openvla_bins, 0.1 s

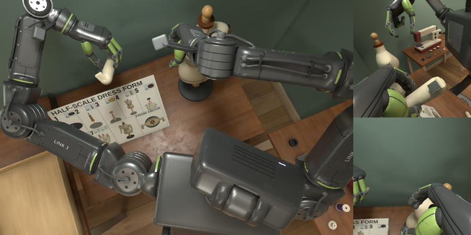R -9 -168 627, -38 21 90, 5 -97 25, 44, tips 15 18 125, 23 76 125, 7 76 125, -9 40 65, -21 39 60. L -205 -160 721, 18 64 75, -98 15 11, 25, tips 14 -27 124, 23 -67 125, 6 -67 125, -10 -43 56, -22 -42 51. Base. Camera 1109, -1 -26 -97

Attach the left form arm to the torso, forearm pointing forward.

128 128 128 128 128 128 115 128 128 128 128 128 128 128 128 128 128 128 128 128 128 128 141 130 125 111 128 104 28 128 128 128 128 128 128 128 128 128 128 128 128 128 128 128 128 128 128
